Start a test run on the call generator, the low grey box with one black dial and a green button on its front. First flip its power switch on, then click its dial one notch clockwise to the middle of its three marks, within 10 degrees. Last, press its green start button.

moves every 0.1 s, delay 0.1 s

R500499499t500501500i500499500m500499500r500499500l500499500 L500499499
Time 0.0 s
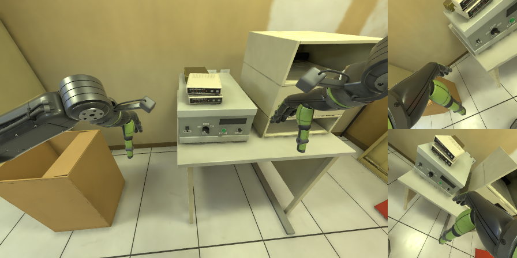C538 R560561325500600499491501600096t515488623i521606624m504606625r487607622l472604602e621518251 L452577337500600500509501400096t515512623i521394624m504394625r487393622l472396602e388555284

R505504497500500501500t500512501i500488501m500488500r500488500l500491505
R513511495501500504500t500512501i500486501l500492504
R518518494502500506500t500514501i500487500m500488500r500489500
R520523494503501507500t500513500i500488500m500488500r500488500l501489503 L500499499
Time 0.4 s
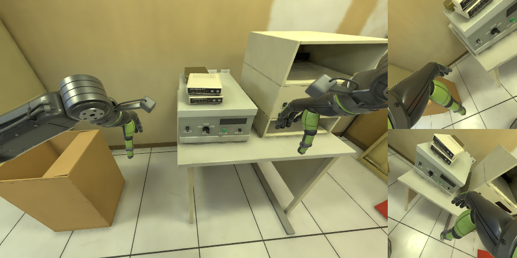C538 R564564324496600501491499600080t515499624i521593625m504595625r487596622l472596607e625524250 L452577337500600500509500400096t515512623i521394624m504394625r487393622l472396602e388555284

R519525494503502507500t500513500i500488500m500488500r500488500l500487502
R513531497503503508500t500512500i500488500m500488500r500489500l500488501
R506537502504505509500t500510500i500495500m500488500r500489500l500493499e494599507
R499541507504508510500t500503500i500495500m500495500r500495500l500499499e485585503
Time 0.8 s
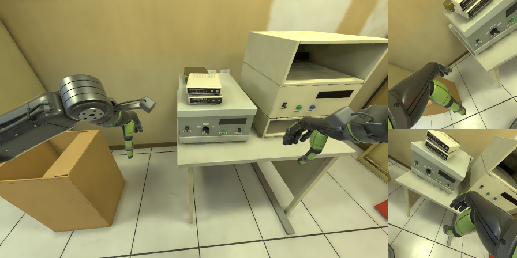C538 R570577323484598507495493600050t515515625i521578625m504580625r488581622l473580610e631558249 L452577337500600500509500400096t515512623i521394624m504394625r487393622l472396602e387555284

R487540514505512510500t500502500m500496500r500495500l500498500e487550499
R476536519506514508500i500499500m500499500e490525506
R469529521506513507500t500509498i500496499m500496499e483529521
R464523522506512507500t500501500i500499500m500499500e475536531
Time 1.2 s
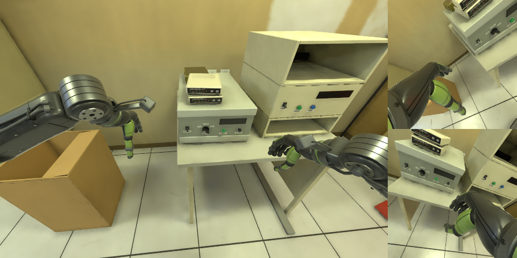C538 R563593330472594518514485598042t515518624i521575625m504575625r488575622l473577610e626584251 L452577337500600500509500400096t515512623i521394624m504394625r487393622l472396602e387555284

R460520523506513506500t501507499i500495500m500497500e469535537
R460517523505512505500t500497501i500501501m500501501e462535537
R468511518504509504500i500501500m500501500
R478507511503506503500
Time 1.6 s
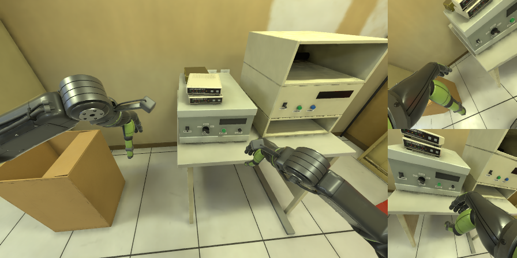C538 R547602340467589530533481592036t515522624i521572626m504573626r488575622l473577610e612600265 L452577337500600500509500400096t515512623i521394624m504394625r487393622l472396602e388555284

R484505508503505502500
R484503508503505502500e490502514
R483503509503504502500e507475522
R483503509503504502500e518452529
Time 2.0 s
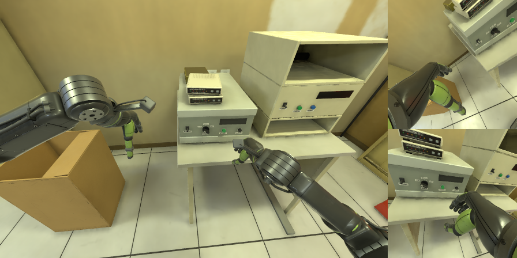C538 R539604345467587537541478589040t515519625i521574625m504574625r488575622l473577610e604606273 L452577337500600500509500400096t515512623i521394624m504394625r487393622l472396602e388555284

R486504508502504502500e516444530
R488503507502504503500e507445529
R487503507502504503500e499451528
R487504507502504502500e492457527
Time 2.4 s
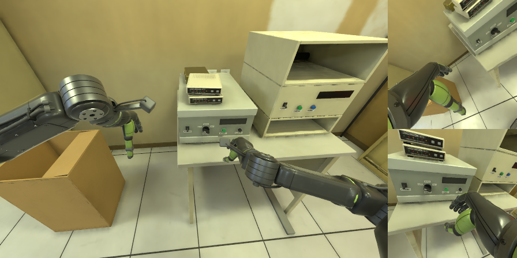C538 R532606349466584542547477585040t515519625i521574625m504574625r488575622l473577610e610584285 L452577337500600500509500400096t515512623i521394624m504394625r487393622l472396602e388555284

R487503507502504502500e486465525
R479505512503506503500e474468531
R467507518505509505500e455468540
R459508523507511507500e442477540
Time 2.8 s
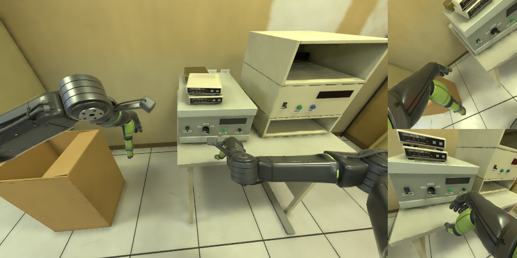C538 R524609355466581548556476579040t515519625i521574625m504574625r488575622l473577610e603567298 L452577337500600500509500400096t515512623i521394624m504394625r487393622l472396602e387555284

R456508524508512508500e438491533
R456508523509512509500e438500525
R457508522509512510500e435500519
R459508521510511511500e436499513
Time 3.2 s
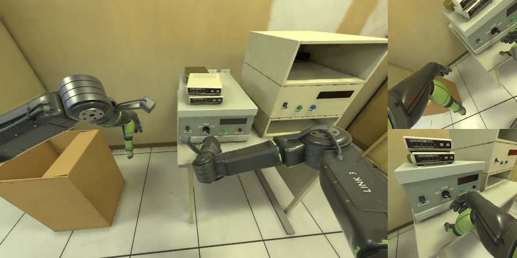C538 R505613366466569564572475565040t515519625i521574625m504574625r488575622l473577610e577562312 L452577337500600500509500400096t515512623i521394624m504394625r487393622l472396602e388555284

R462506520511510511500e442504506
R469504517510509509500e451506501
R478503512508507508500e462505499
R487503506506504506500
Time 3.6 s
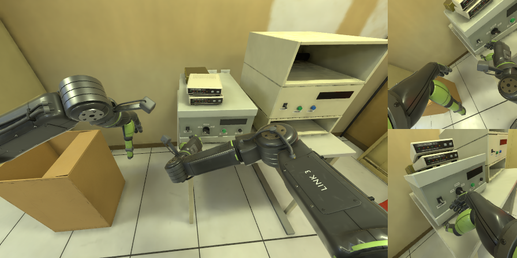C538 R490616375468554578584478550040t515519625i521574625m504574625r488575622l473577610e552563316 L452577336500600500509500400096t515512623i521394624m504394625r487393622l472396602e388554283

R494500503503502503500
R498499501501501501500
hold
hold
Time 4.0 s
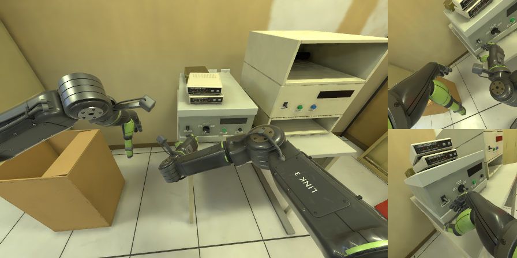C538 R487615377469549581586479546040t515519625i521574625m504574625r488575622l473577610e545564315 L452576336500600500509500400096t515512623i521394624m504394625r487393622l472396602e388554284

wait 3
R502498499
hold
hold
R501499499
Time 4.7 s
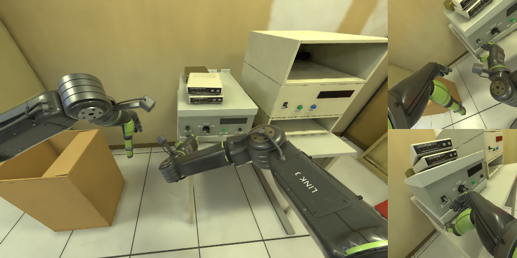C538 R487615377469549581586479546040t515519625i521574625m504574625r488575622l473577610e545564315 L452577336500600500509500400096t515512623i521394624m504394625r487393622l472396602e388554284

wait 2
R502501503
R502502508501499501500
R501499511
R501496511500499500500
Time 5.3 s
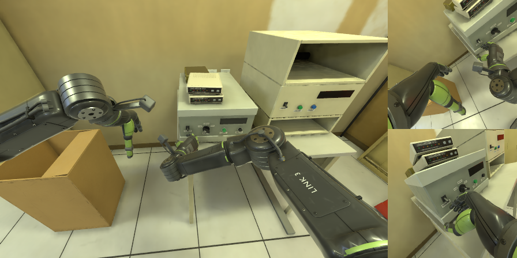C538 R487616380468548581586479547040t515519625i521574625m504574625r488575622l473577610e545565315 L452577336500600500509500400096t515512623i521394624m504394625r487393622l472396602e388554284

R500491507
R501489502
R501488500
R501488500i501502501
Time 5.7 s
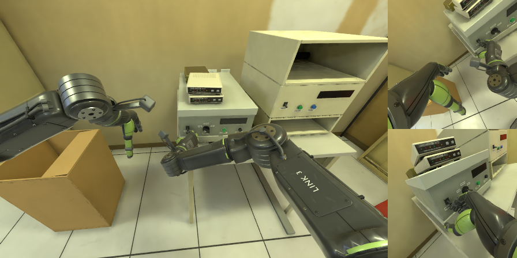C538 R487613382467549581586480547039t515519625i520572625m504574625r488575622l473577610e546563315 L452577336500600500509500400096t515512623i521394624m504394625r487393622l472396602e388554284

Ri501503501
R501498499i501501500
hold
Ri500499500
R501498498t500506500i500495500m500495500r500495500l500496500
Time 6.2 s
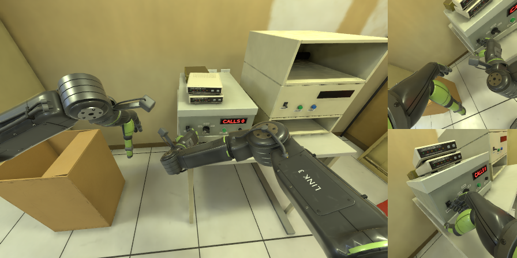C538 R487611382467549581586479547040t515519625i521574625m504574625r488575622l473577610e546561316 L452577336500600500509500400096t515512623i521394624m504394625r487393622l472396602e388554284

R503498494501501497500l500492500
R505499489501502493500i500494500m500495500r500495500l500497500
R510498486502503490500i500499500m500499500r500496500l500496500
R516496486503504487500t501508498i500495499m500498499
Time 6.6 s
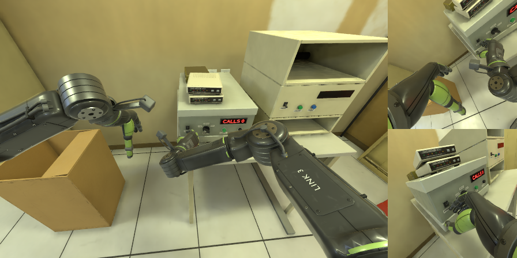C538 R489611379472550582585473545029t515525625i521568626m504569625r488569622l473572610e546561316 L452577336500600500509500400096t515512623i521394624m504394625r487393622l472396602e388554284

R520496489503504486500t500501500i500499500m500499500
R522495493503505485500t500507498i500495499m500498499
R524494498503505485500t501513496i499492498m500496499
R524495501503505485500t500502500i500499500m500499500
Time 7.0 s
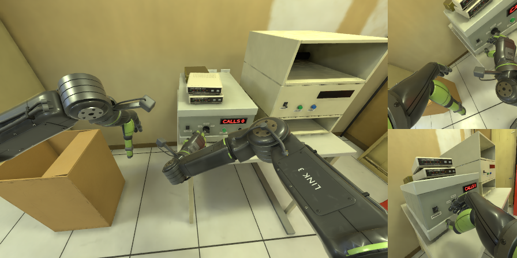C538 R498609375489550586579452538020t515531623i521565625m504567624r488567622l473569610e546559316 L452577336500600500509500400096t515512623i521394624m504394625r487393622l472396602e388554284

R524496504503505485500t500503500i500499500m500499500
R523496507504504485500t499491502i500505501m500501501
R521497511504504485500t499493502
R518498514503504486500
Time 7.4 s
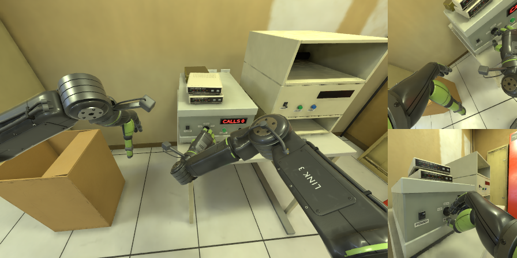C538 R509608378505547588568433531019t515532623i521564625m504566625r488567622l473569610e547557316 L452577336500600500509500400096t515512623i521394624m504394625r487393622l472396602e388554284

R512500513502504488500
R507501511502503491500
R503501507501502495500
R502500503501501497500
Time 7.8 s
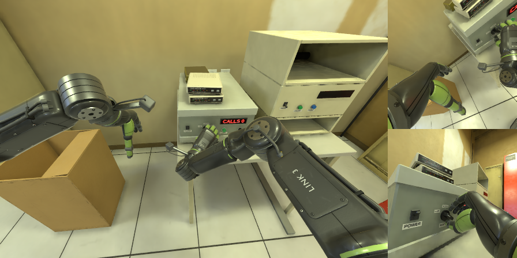C538 R514608384517542589557422526024t514527625i521566625m504567625r488567622l473569610e544558316 L452577336500600500509500400096t515512623i521394624m504394625r487393622l472396602e388554284

hold
R501499500
hold
R501499499
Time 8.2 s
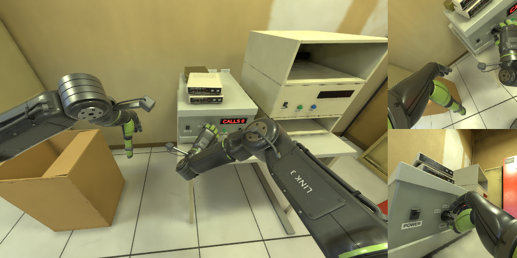C538 R514609385519541589556421525024t514527625i521566625m504566625r488567622l473569610e543559315 L452577336500600500509500400096t515512623i521394624m504394625r487393622l472396602e388554284

Rt501507499i500496500m500495500r500495500l500494500
R501499500
Rt500506500i500496500m500495500r500494500l500494500
R501500500499501500500t500499500i500496500m500495500r500494500l500494500
R501500500i500496500m500495500r500494500l500494500
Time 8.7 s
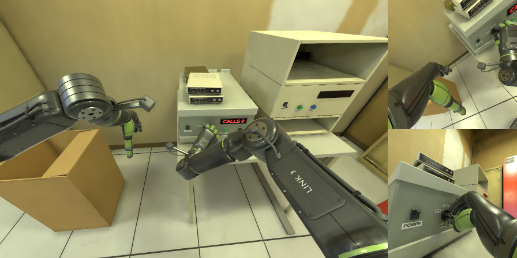C538 R514609385518541589556421525014t515533624i521562625m504562625r488562622l472563610e543559315 L452577336500600500509500400096t515512623i521394624m504394625r487393622l472396602e388554284

R501500500i500496500m500495500r500494500l500494499
R501500500500500501500i500496500m500495500r500494500l500494499
R501499500500500504500i500496500m500500499r500495500
R501499500500500508500i500495500m500501499
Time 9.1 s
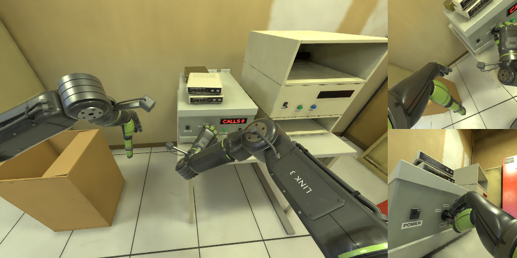C538 R514609385519542589556421525011t515531624i521558625m504557626r487554622l472555609e543559315 L452577336500600500509500400096t515512623i521394624m504394625r487393622l472396602e388554284

R502500500499500512500t500503499i500499499m500498499
R502500499499500514500t501509498i500497498m500495499
R503500499499500516500t501514496i500494497m500494498
R503500500499499518500t501516495i500492497m500493497
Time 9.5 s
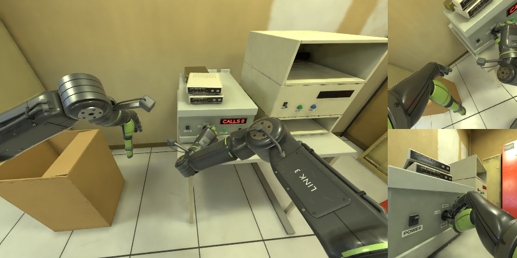C538 R514609386513545588568431525009t515533624i521556625m504558626r488551622l472553609e546559316 L452577337500600500509500400096t515512623i521394624m504394625r487393622l472396602e388554284

R503500500499499519500i499492497m501492497
R503500499499500518500t501513496i499491497
R503500500499500518500
R503500500499500518500
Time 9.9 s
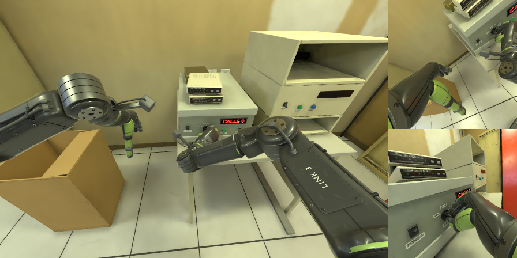C538 R515609385500547588584453526006t516535623i521556625m504557625r488551622l472553609e552558316 L452577337500600500509500400096t515512623i521394624m504394625r487393622l472396602e388554284

R502500500499499518500
R502501500499499518500
R502501500499499518500e513493499
R502501500499500518500e509489500
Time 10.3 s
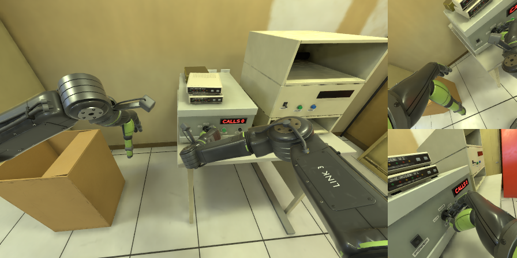C538 R515609385487547587594477526006t516535624i521556625m504556625r488551622l472553609e559558316 L452577337500600500509500400096t515512623i521394624m504394625r487393622l472396602e388554284

R502501500499500518500e508490499
R502501500499499516500
R501500500499499513500t498513495
R501500500499500510500
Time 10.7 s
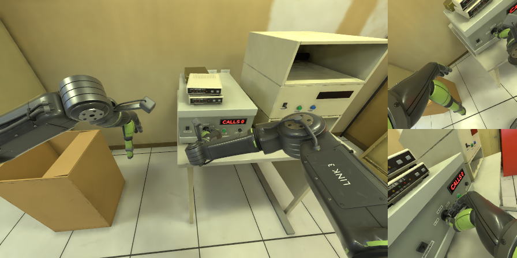C538 R515610385475543587596503526006t517535624i521556625m505556625r488551622l472553609e564555316 L452577337500600500509500400096t515512623i521394624m504394625r487393622l472396602e388555284

R500500500500500505500
R500500500
hold
hold
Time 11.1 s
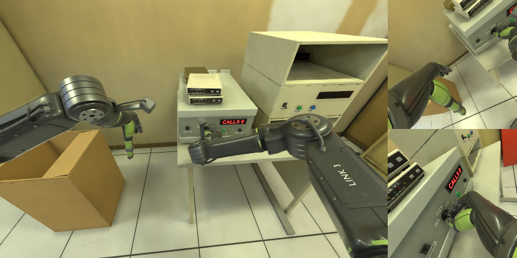C538 R515610385471540587596512526006t516535623i521556625m505556625r488551622l472553609e566556315 L452577337500600500509500400096t515512623i521394624m504394625r487393622l472396602e388555284

R500500499t499507498i500496499m500497499
R500500498t500499500i500499500m500499500
R500500494t500498500i500502500m500502500r500502500l500502500
R500501490t500496500i500504500m500504500r500505500l500505500
R504501484500501499500t499493500i500509499m500510499r500514500l500510500
R509501480501502499500t499495500i500510499r500511500l500512500
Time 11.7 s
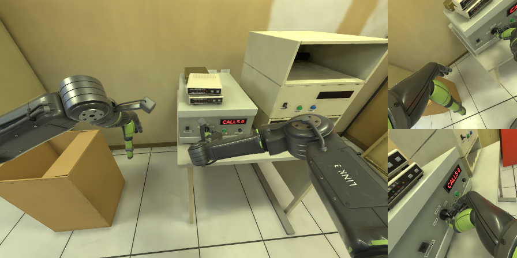C538 R515610383471541587596512526011t516532624i521559625m504558626r488553622l472555609e567556315 L452578336500600500509500400096t515512623i521394624m504394625r487393622l472396602e388555283

R518503484501502499500i500506500m500505500r500509500
R527506492501502499500r500504500l500506500
R529506503501502498500t500500501i500499501
R527505511501502498500
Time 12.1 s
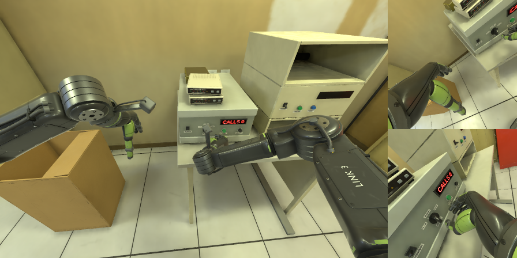C538 R523612377474540588597510524025t515528624i521567625m504566625r487566622l472567609e573556314 L452577336500600500509500400096t515512623i521394624m504394625r487393622l472396602e388555284

R521502514501502499500
R515500513500502499500
R508499508
R504499503
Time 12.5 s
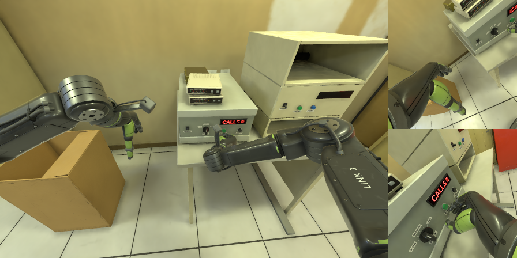C538 R532614382478540589597508521024t515527625i521566626m504566625r487566622l472569609e577557313 L452577336500600500509500400096t515512623i521394624m504394625r487393622l472396602e388555283

hold
hold
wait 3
R499499500
hold
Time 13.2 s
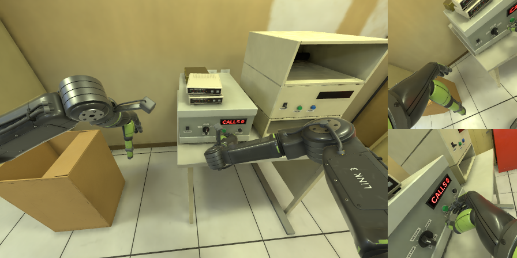C538 R533614384478540589598507521024t515528625i521566626m504566625r487566622l472569609e577557312 L452577336500600500509500400096t515512623i521394624m504394625r487393622l472396602e388555283

hold
hold
R500497502
R499497505
R499497507501500500500
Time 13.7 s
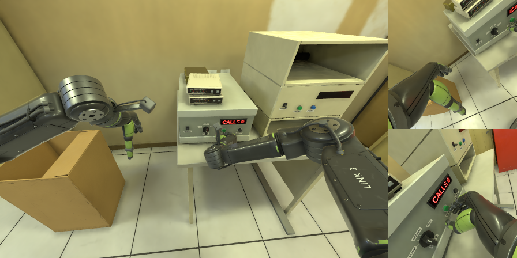C538 R533614385478540589598507521024t515528625i521566626m504566625r487566622l472569609e577557313 L452577336500600500509500400096t515512623i521394624m504394625r487393622l472396602e388555283

R499498506
hold
Ri500501500
R500499502
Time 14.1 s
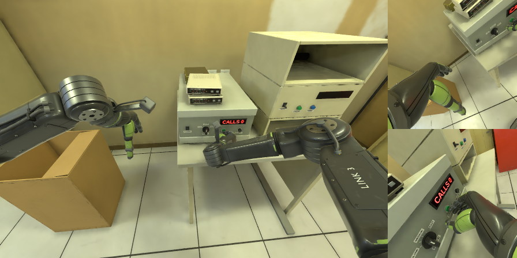C538 R532613386479540589598507520024t515528625i521565625m504566625r487566622l472569609e575557313 L452577337500600500509500400096t515512623i521394624m504394625r487393622l472396602e388555284

hold
R500499500t500494500i501507500m500505500r500506500l500506500
R500498490t500490500i501514500m500510500r500510500l500509500
R502496478i501515500l500508500
R505491466i500509500e512490496 Le500500499
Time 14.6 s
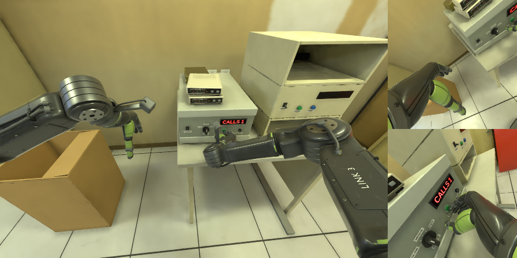C538 R532613385478540589598507521034t515522625i521571625m504571626r487572622l472574609e576557313 L452578337500600500509500400096t515512623i521394624m504394625r487393622l472396602e388555283

R507486459i499500500
R507482460i499496501
R507481467
R505485477i500498500
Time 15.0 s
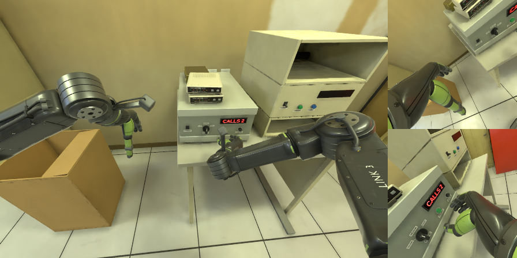C538 R534607369478540589598507521045t515518625i521578625m504576626r487576622l472578609e582551311 L452576336500600500509500400096t515512623i521394624m504394625r487393622l472396602e388553284

R503490486
R502495493
hold
hold
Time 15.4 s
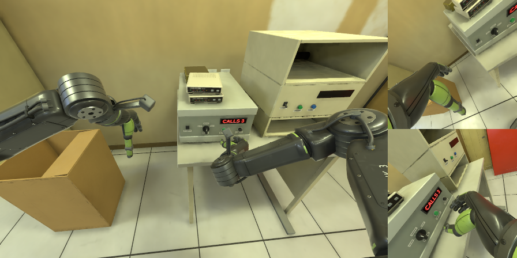C538 R536602362478540589598507521044t515517625i521576625m504576626r487576622l472578609e585549309 L452576337500600500509500400096t515512623i521394624m504394625r487393622l472396602e388554284

hold
hold
hold
hold
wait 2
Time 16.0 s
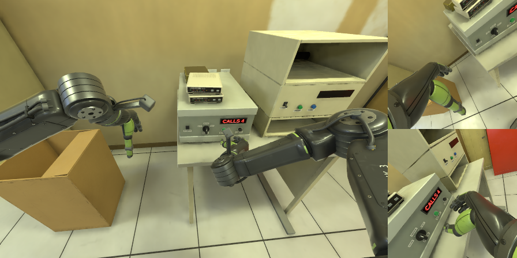C538 R536602362478540589598507521044t515517625i521576625m504576626r487576622l472578609e585549309 L452576337500600500509500400096t515512623i521394624m504394625r487393622l472396602e388553284

hold
hold
hold
hold
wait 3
